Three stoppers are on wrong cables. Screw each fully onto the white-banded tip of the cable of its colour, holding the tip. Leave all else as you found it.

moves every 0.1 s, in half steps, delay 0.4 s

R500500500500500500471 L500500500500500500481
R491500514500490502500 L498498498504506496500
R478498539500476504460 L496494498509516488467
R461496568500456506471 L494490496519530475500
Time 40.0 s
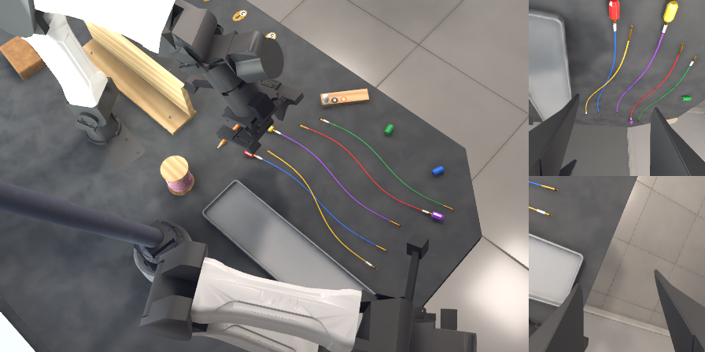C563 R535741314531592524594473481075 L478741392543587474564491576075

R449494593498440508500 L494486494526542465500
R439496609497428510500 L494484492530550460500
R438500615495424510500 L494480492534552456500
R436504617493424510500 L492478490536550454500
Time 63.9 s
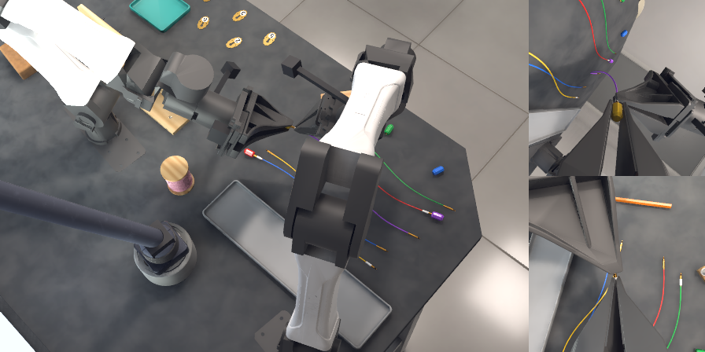C563 R491736394446582520535500594002 L489736394587541472549429551011

L500500500382444538500
L500500500382442540500
L498500500382442540500
L498500502382444540500
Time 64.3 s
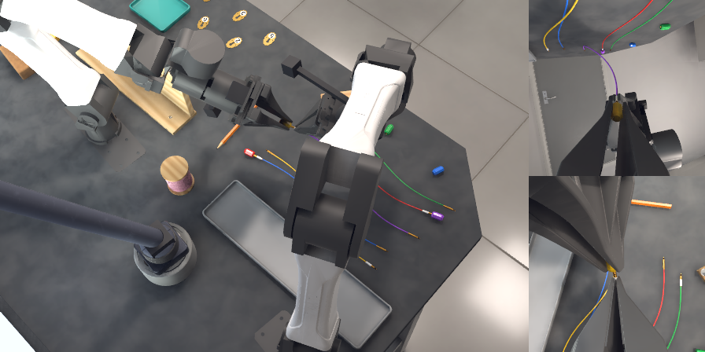C563 R491736394446582520535500594002 L489736394587540472535490593011

L500500502382444538500
L500500502382444538500
L500500502382444538500
L500500502382444536500
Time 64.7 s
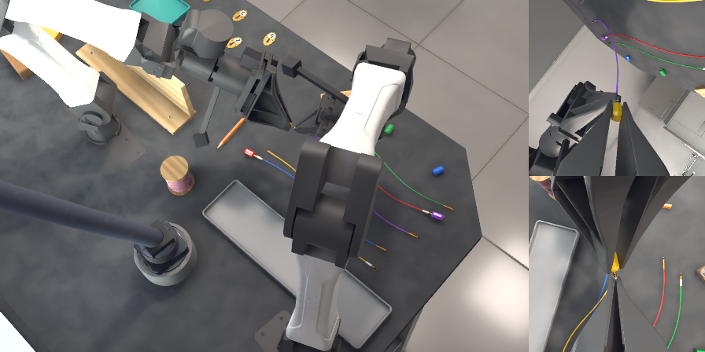C563 R491735394446582520535500594002 L488735393587541472489571569011

L500500500390448534500
L500500500425466524500
L500500502465484512500
hold
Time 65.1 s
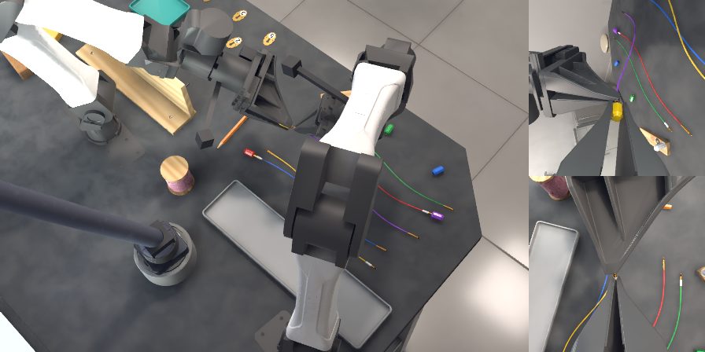C563 R491735394446582520535500594002 L489735394587541473456589492011

hold
L500500500500498500510
L500500500500498500508
hold
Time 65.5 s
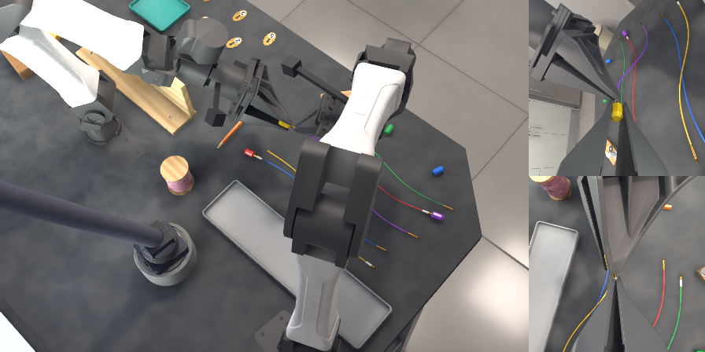C563 R491735394446582520535500594002 L489735394587541472451581467011

hold
L500500502506504498517
L500500500541520486500
L500500498583540474500
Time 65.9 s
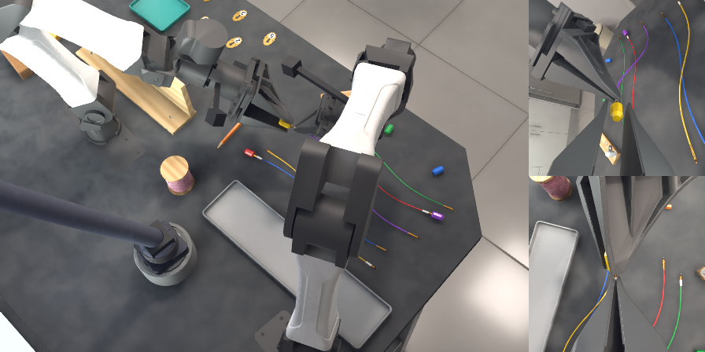C563 R491736394446582520535500594002 L489735394587541473451581467019

L500502498608552467500
L498502498616556464500
L496502500618556464500
L496502500618556464500
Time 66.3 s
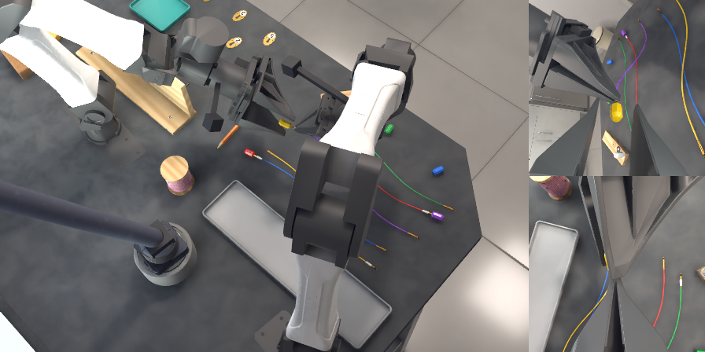C563 R491736394446582520535500594002 L489735394587541473456590493036

L498502502618556464500
L500500502620556462500
L500500502620556462500
L500500502618554462500
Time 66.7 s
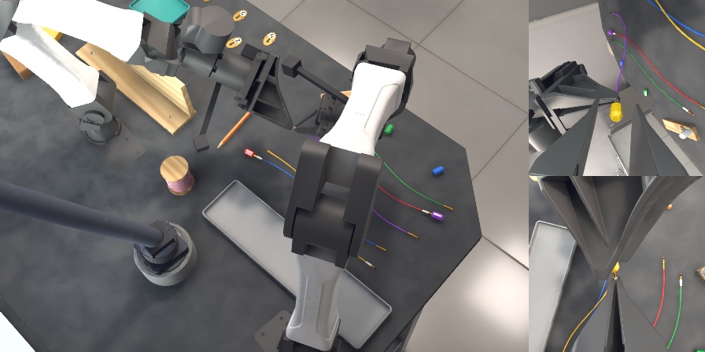C563 R491736394446582520535500594002 L488735393587541472489571569036

L498502502616554462500
L498502504618556464500
L500500504618556462500
L502496502618556460500
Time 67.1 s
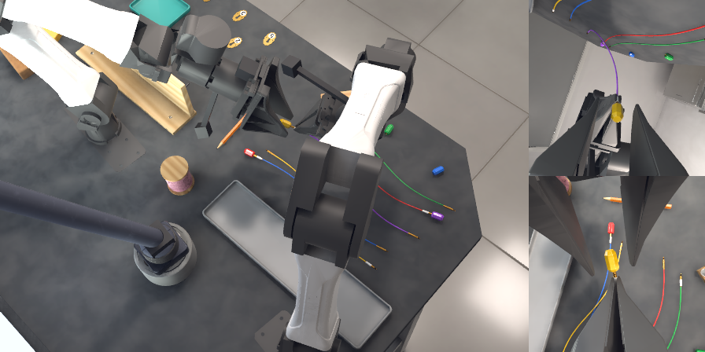C563 R491736394446582520535500594002 L488735393587541472531500595036

L502496502618556460500
L502496502618556460500
L502496502618556460500
L502494502610552462473
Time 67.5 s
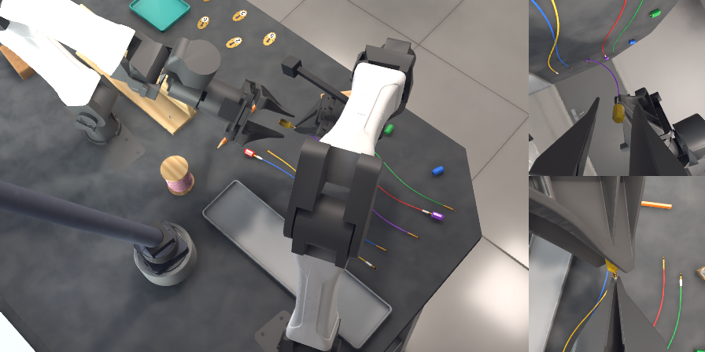C563 R491736394446582520535500594002 L488736394586542472550430551036

L500496500577536474500
hold
L500500500
L500500500502500500497
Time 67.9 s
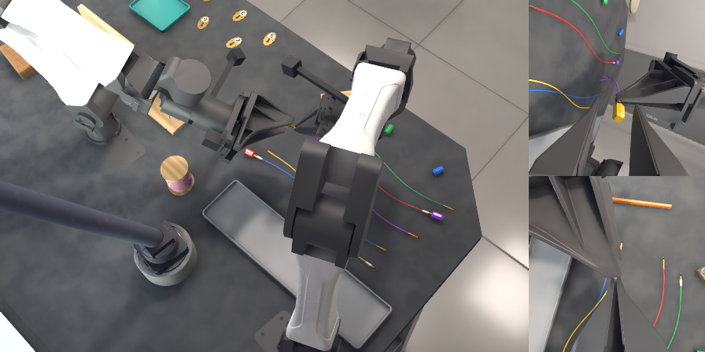C563 R491736394446582520535500594002 L488736394587541472530412463020

L500500500500500500497
L500500502494496502497
L500500500459480514497
L500500500417460526497
L500502502392446535497
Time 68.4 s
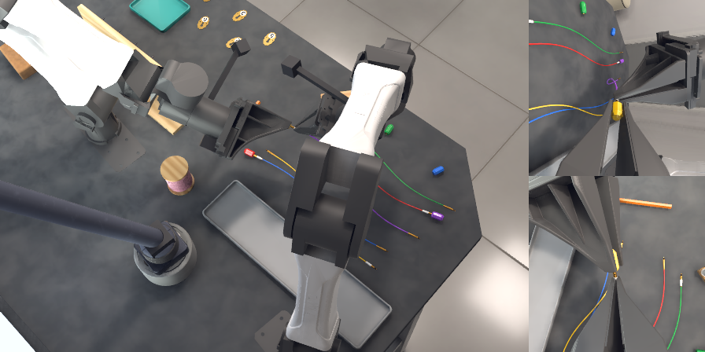C563 R491736394446582520535500594002 L488735394587541472526415455011

L500500502384444538497
L498500500382444538497
L498500498382444538497
L498500498384444538497
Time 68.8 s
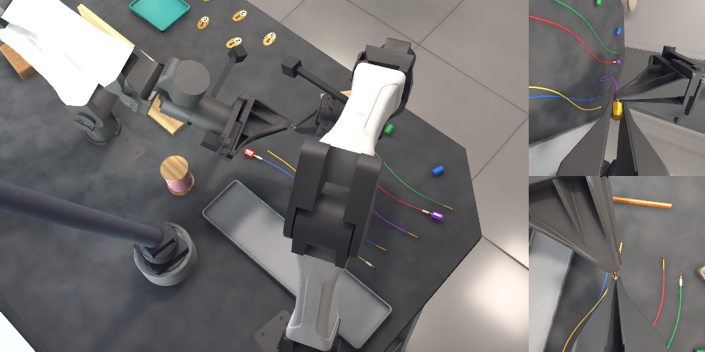C563 R491736394446582520535500594002 L488736394587541472546412511011

L500500500384444538504
L500500500382444540500
L500500500382444540500
L500498500384444540500
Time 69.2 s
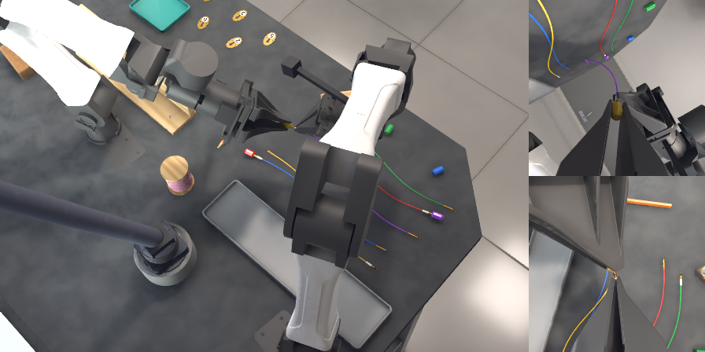C563 R491736394446582520535500594002 L488735394587541472545461581011

L500498502384444538500
L500498500382442538500
L502498500382444538500
L502500502382444538500
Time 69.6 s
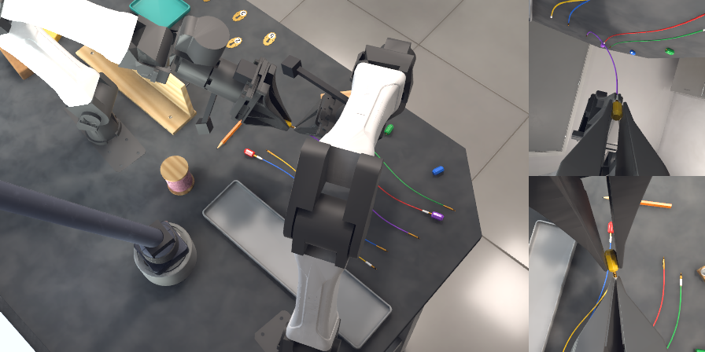C563 R491736394446582520535500594002 L488735394587541471517530594011

L502498502382444538500
L502498502382444538500
L502500500388448536500
L502500500425464524500
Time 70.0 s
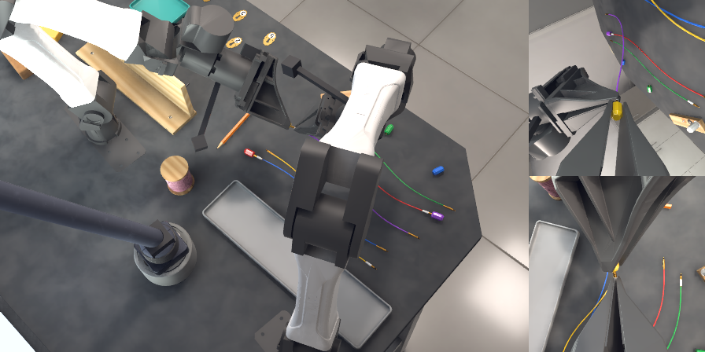C563 R491736394446582520535500594002 L488735393587541472473586543011

L502500502464482510500
L500500502490494502500
hold
hold
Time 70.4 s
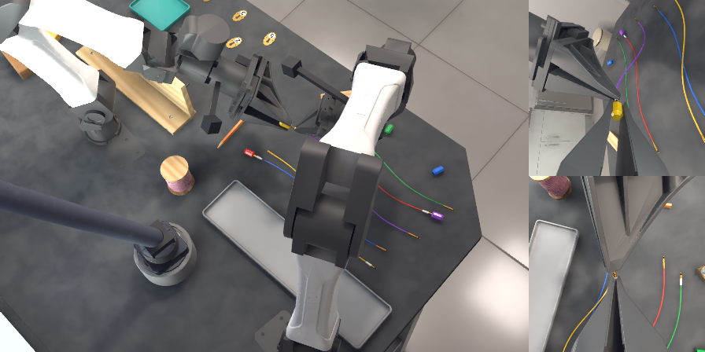C563 R491736394446582520535500594002 L488735393587541472451581469011

L500500500500500500510
L500500500500500500508
L500500500506502498515
L500500500541520486500
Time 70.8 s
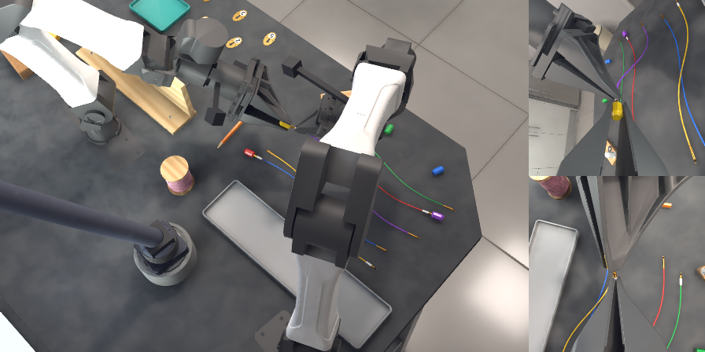C563 R491736394446582520535500594002 L488735394587541472451580467015

L500500500583538474500
L500500498610552464500
L498502500616554462500
L498504502618556462500
